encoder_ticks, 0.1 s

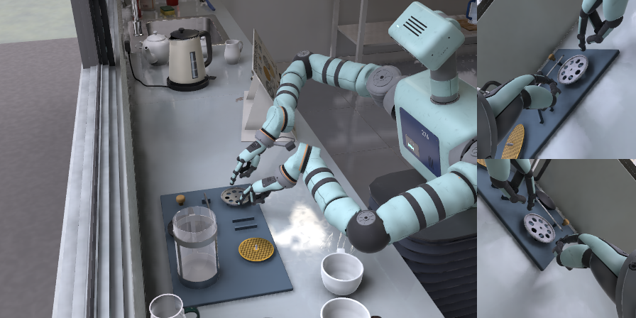R joints 69 80 -65 124 57 -62 87, 541 -226 27, 12 7 -99, 98 16 13, 0, tips 28 66 79, 24 92 102, 4 34 54. L joints 84 25 -67 99 60 -98 107, 545 -77 27, 12 -6 -99, -97 23 -13, 0, tips 28 -66 79, 24 -93 102, 5 -34 54. Torso joints 151. Base. Camera 866 1032 889, -20 -83 -52, -97 25 -2
2831,2958,1309,3460,2697,1341,3039,0,28,66,79,24,92,102,4,34,54,3000,2329,1284,3176,2731,927,3264,0,28,-66,79,24,-93,102,5,-34,54,151,0,0,2048

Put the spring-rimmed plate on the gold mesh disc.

2817,2948,1307,3453,2674,1346,3044,0,28,66,79,24,92,102,4,34,54,2997,2329,1268,3170,2715,947,3265,0,28,-67,78,25,-92,102,5,-33,54,151,0,0,2048
